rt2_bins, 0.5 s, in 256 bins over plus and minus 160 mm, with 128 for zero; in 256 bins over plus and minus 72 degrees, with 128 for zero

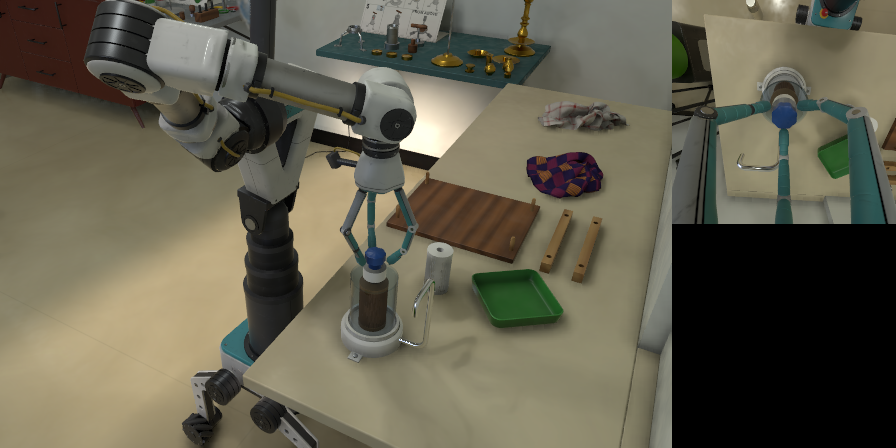R 425 -207 198, 0 0 -100, 35 94 0, 43, tips 0 -28 199, 25 14 199, -24 14 199. Camera 824 -939 806, -46 70 -55, 83 55 0

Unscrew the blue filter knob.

0 128 128 128 128 128 128 232 128 142 125 112 119 124 142 120 124
